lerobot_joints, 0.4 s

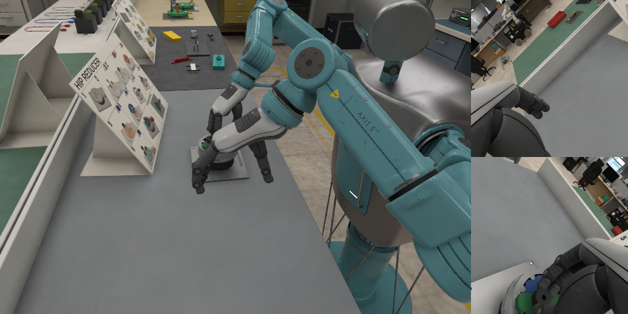R joints 143 37 -113 122 82 -56 65, 506 -85 950, -1 0 -100, 90 43 -1, 15, tips 13 31 123, 24 62 125, 7 61 125. L joints 124 52 -72 111 80 -97 57, 540 232 1061, 1 0 -100, -100 0 -1, 96, tips 15 12 123, 21 -106 124, 4 -106 125. Torso joints 156. Base. Camera 620 642 1409, -16 -80 -58, -99 17 3
{"right_j1.pos": 143.2, "right_j2.pos": 37.4, "right_j3.pos": -112.7, "right_j4.pos": 122.4, "right_j5.pos": 82.1, "right_j6.pos": -56.4, "right_j7.pos": 64.7, "right_grip.pos": 16, "right_thumb_x.pos": 13.5, "right_thumb_y.pos": 31.4, "right_thumb_z.pos": 123.3, "right_index_x.pos": 23.5, "right_index_y.pos": 61.6, "right_index_z.pos": 124.6, "right_middle_x.pos": 6.5, "right_middle_y.pos": 61.4, "right_middle_z.pos": 125.0, "left_j1.pos": 124.4, "left_j2.pos": 52.3, "left_j3.pos": -71.8, "left_j4.pos": 111.1, "left_j5.pos": 80.3, "left_j6.pos": -96.9, "left_j7.pos": 56.5, "left_grip.pos": 100, "left_thumb_x.pos": 15.2, "left_thumb_y.pos": 12.0, "left_thumb_z.pos": 123.1, "left_index_x.pos": 21.2, "left_index_y.pos": -105.7, "left_index_z.pos": 124.2, "left_middle_x.pos": 4.1, "left_middle_y.pos": -106.2, "left_middle_z.pos": 125.3, "t1.pos": 156.2, "forward.pos": 0.0, "left.pos": 0.0, "turn_left.pos": 0.0}

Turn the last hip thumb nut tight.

{"right_j1.pos": 144.5, "right_j2.pos": 18.6, "right_j3.pos": -111.5, "right_j4.pos": 115.1, "right_j5.pos": 87.8, "right_j6.pos": -86.6, "right_j7.pos": 119.7, "right_grip.pos": 0, "right_thumb_x.pos": 17.8, "right_thumb_y.pos": 43.8, "right_thumb_z.pos": 119.5, "right_index_x.pos": 22.6, "right_index_y.pos": 55.9, "right_index_z.pos": 122.8, "right_middle_x.pos": 6.1, "right_middle_y.pos": 55.1, "right_middle_z.pos": 122.4, "left_j1.pos": 124.5, "left_j2.pos": 52.3, "left_j3.pos": -71.7, "left_j4.pos": 111.1, "left_j5.pos": 80.3, "left_j6.pos": -96.9, "left_j7.pos": 56.5, "left_grip.pos": 100, "left_thumb_x.pos": 15.2, "left_thumb_y.pos": 12.0, "left_thumb_z.pos": 123.1, "left_index_x.pos": 21.2, "left_index_y.pos": -105.7, "left_index_z.pos": 124.2, "left_middle_x.pos": 4.1, "left_middle_y.pos": -106.2, "left_middle_z.pos": 125.3, "t1.pos": 155.3, "forward.pos": -0.1, "left.pos": 0.0, "turn_left.pos": 0.0}
